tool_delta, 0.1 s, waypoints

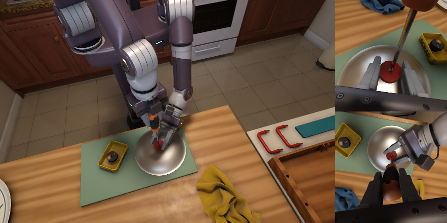R -72 454 306, 0 100 0, 82 0 57, 32. L -68 623 302, -44 51 -74, -86 0 51, 40. Base. Camera 693, -4 81 59, 100 5 0

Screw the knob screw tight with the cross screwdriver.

R498497500500499417468 L498500501500499500490 B500501500
